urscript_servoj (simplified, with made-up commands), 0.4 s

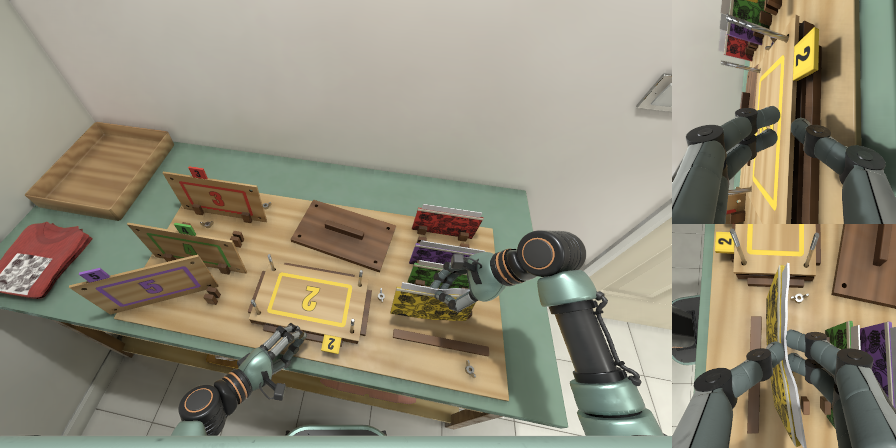R joints -5 24 114 50 -93 21, 411 -219 1000, 13 46 -88, 99 -14 7, 0, tips 0 -7 145, 12 8 147, -12 8 146. L joints -30 0 91 92 -40 -98, 351 87 879, 68 -64 -36, -41 8 -91, 10, tips 0 15 145, 12 -12 145, -12 -13 146. Torso joints 890. Base. Head 0 54. Camera 124 -1 1641, 58 0 -81, 0 -100 0
right: servoj([-0.0941, 0.4139, 1.9830, 0.8803, -1.6205, 0.3644])
right: rq_move(255)
right: set_thumb([0.000, -0.007, 0.145])
right: set_index([0.012, 0.008, 0.147])
right: set_middle([-0.012, 0.008, 0.146])
left: servoj([-0.5316, -0.0008, 1.5816, 1.6054, -0.6984, -1.7158])
left: rq_move(235)
left: set_thumb([0.000, 0.015, 0.145])
left: set_index([0.012, -0.012, 0.145])
left: set_middle([-0.012, -0.013, 0.146])
set_torso([0.890])
set_base([0.000, 0.000, 0.0000])
set_head([0.0000, 0.9490])

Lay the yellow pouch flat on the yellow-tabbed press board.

right: servoj([-0.0932, 0.4135, 1.9820, 0.8805, -1.6209, 0.3642])
right: rq_move(254)
right: set_thumb([0.000, 0.000, 0.142])
right: set_index([0.012, 0.002, 0.144])
right: set_middle([-0.012, 0.001, 0.143])
left: servoj([-0.6748, 0.0228, 1.7572, 1.5918, -0.6941, -1.6667])
left: rq_move(198)
left: set_thumb([0.000, 0.023, 0.146])
left: set_index([0.012, -0.022, 0.146])
left: set_middle([-0.012, -0.021, 0.147])
set_base([0.000, 0.000, -0.0003])
